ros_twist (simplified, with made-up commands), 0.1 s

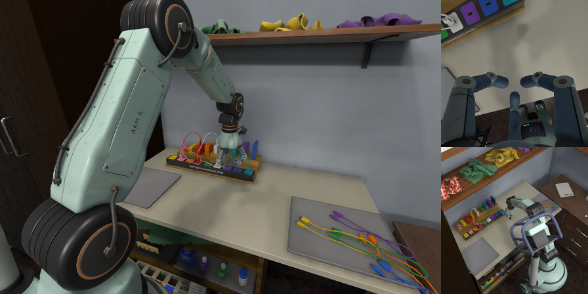R 521 -55 170, 10 3 -99, -76 -64 -10, 23, tips 0 -19 132, 17 10 133, -17 10 132. Base. Camera -149 -291 551, 85 35 -40, 38 -93 0

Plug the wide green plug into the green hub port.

twist: {linear: {x: -0.027, y: -0.257, z: -0.039}, angular: {x: 0.02, y: 0.18, z: -0.73}}
gripper: {position: 0.023}
thumb: {thumb_x: 0.000, thumb_y: 0.000, thumb_z: 0.000}
index: {index_x: 0.000, index_y: 0.000, index_z: 0.000}
middle: {middle_x: 0.000, middle_y: 0.000, middle_z: 0.000}
cmd_vel: {linear: {x: 0.000, y: 0.000}, angular: {z: 0.00}}
